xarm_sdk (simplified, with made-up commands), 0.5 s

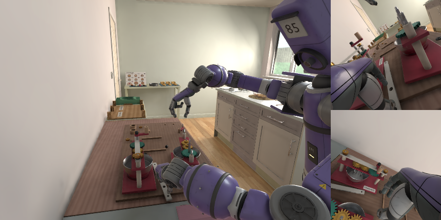R 525 -224 274, 0 0 -100, 100 0 0, 34, tips 15 22 124, 24 71 125, 6 72 126, -10 40 66. L 571 17 53, 8 -25 -96, -41 88 -26, 23, tips 15 -20 124, 15 -71 126, 7 -44 74, -10 -40 66. Base. Camera 519 630 542, 9 -96 -28, -100 -9 0
right.set_servo_cartesian([524.6, -223.9, 274.3, 179.9, 0.1, 89.8])
right.set_gripper_position(302)
right.move_thumb(15.0, 22.2, 124.3)
right.move_index(24.0, 71.0, 125.0)
right.move_middle(6.3, 71.6, 125.5)
right.move_ring(-10.0, 40.4, 65.7)
left.set_servo_cartesian([571.0, 17.2, 52.5, -164.9, -1.9, -155.7])
left.set_gripper_position(204)
left.move_thumb(15.0, -19.7, 124.3)
left.move_index(15.4, -71.4, 125.8)
left.move_middle(6.6, -43.9, 74.2)
left.move_ring(-10.0, -40.1, 66.0)
base.move(0.0, 0.0, 0.0)

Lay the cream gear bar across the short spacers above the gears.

right.set_servo_cartesian([524.6, -223.8, 273.8, 179.9, 0.1, 89.8])
right.move_index(24.0, 71.1, 125.0)
right.move_middle(6.2, 71.1, 125.5)
right.move_ring(-9.9, 40.3, 65.4)
left.set_servo_cartesian([570.1, 20.2, 54.0, -164.8, -5.2, -145.2])
left.set_gripper_position(186)
left.move_thumb(14.7, -21.2, 124.2)
left.move_index(15.3, -71.7, 125.8)
left.move_ring(-10.2, -40.2, 66.5)
base.move(0.0, -0.1, 0.0)
